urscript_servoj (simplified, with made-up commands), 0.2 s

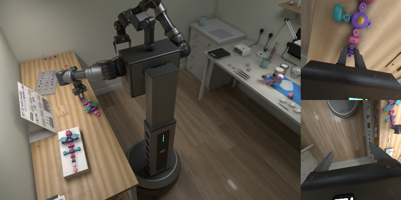R joints 141 -11 -129 99 -33 43 -156, 456 34 417, 0 0 -100, 0 100 0, 110. L joints 62 48 -88 73 -66 -12 128, 508 438 20, 0 0 -100, -27 96 0, 22. Torso joints 827. Base. Camera -1025 538 1299, 66 -33 -68, -45 -89 0
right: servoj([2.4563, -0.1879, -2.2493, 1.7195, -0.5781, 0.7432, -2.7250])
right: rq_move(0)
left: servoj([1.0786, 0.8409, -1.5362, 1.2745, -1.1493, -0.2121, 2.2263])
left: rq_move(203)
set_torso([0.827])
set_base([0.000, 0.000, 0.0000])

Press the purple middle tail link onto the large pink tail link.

right: servoj([2.4563, -0.1868, -2.2491, 1.7212, -0.5779, 0.7421, -2.7248])
left: servoj([1.0741, 0.8342, -1.5371, 1.2633, -1.1463, -0.2100, 2.2221])
left: rq_move(255)
set_base([0.000, 0.000, 0.0001])
